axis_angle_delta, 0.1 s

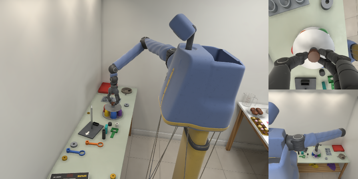R 554 -529 918, 0 0 -100, -92 40 0, 27, tips 0 -25 176, 15 25 177, -15 24 177. Base. Camera 407 1218 1979, -3 -89 -46, -100 -1 8

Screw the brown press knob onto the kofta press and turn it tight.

position: -0.1 -0.1 0.0; rotation: 0.00 0.00 -1.00 24.1; gripper: 1.3; thumb: 0.0 2.5 -1.0; index: 0.0 -1.8 -0.6; middle: 0.0 -1.7 -0.6
base: 0.0 0.0 0.0
